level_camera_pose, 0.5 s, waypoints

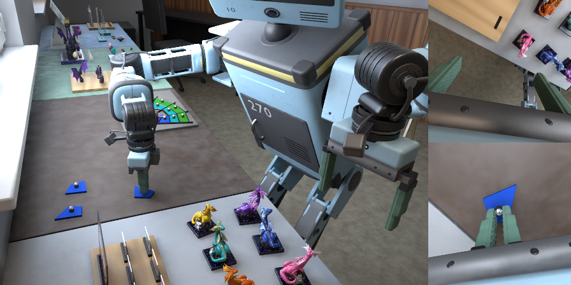R -173 562 809, 0 100 0, 1 0 100, 11. L 235 338 462, 0 100 0, -60 0 80, 110. Base. Camera 1388, 1 46 89, 100 -3 0
R457641452500600500501500600011 L559585365500600500440500580110 B500500500

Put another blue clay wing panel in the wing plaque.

R455629458500600500502500600008
